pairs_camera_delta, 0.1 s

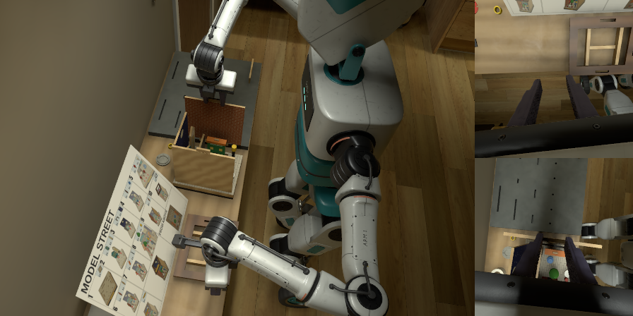R -68 -173 1289, 1 26 97, 98 18 -6, 39. L -52 303 1068, -6 58 82, 3 -82 58, 45. Base. Camera 1207, 6 -57 -82

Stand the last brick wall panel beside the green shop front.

R: position x=+1 y=+21 z=-4 rotation rx=-0.6 ry=+0.6 rz=+0.6 grip=-9 | L: position x=+0 y=-1 z=+0 | base forward=+0 left=+0 turn_left=+0.0
